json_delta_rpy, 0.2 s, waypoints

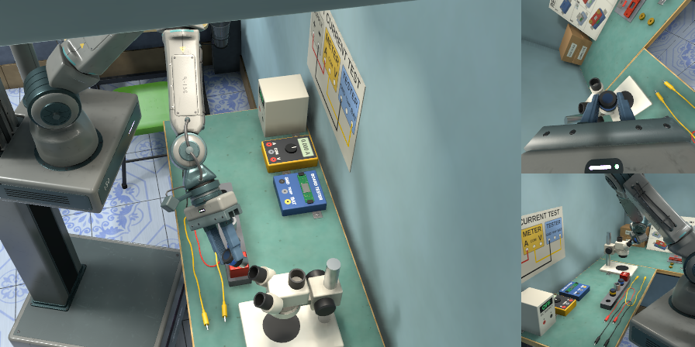R 526 -292 1043, 48 -60 -64, -73 13 -67, 31. Camera 686 -938 2056, -10 65 -75, 99 16 1

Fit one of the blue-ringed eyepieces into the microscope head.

{"arm": {"position": {"x": 11.9, "y": -16.8, "z": 2.9}, "rotation": {"roll": -3.1, "pitch": -0.1, "yaw": 6.0}, "grip": 0.16}}
